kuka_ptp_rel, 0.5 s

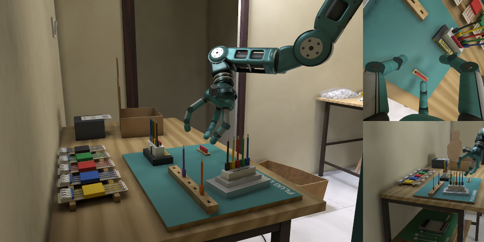R joints 53 20 72 36 -112 21, 421 -262 85, 46 -2 -89, 22 -97 13, 78, tips 0 -47 152, 41 24 152, -41 24 152. Torso joints 800. Base. Camera 779 470 302, -36 -91 -21, -93 37 -1

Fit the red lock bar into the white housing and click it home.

PTP_REL {A1 1.62, A2 6.86, A3 -15.12, A4 -10.95, A5 4.02, A6 -20.56}
GRIP(78.8)
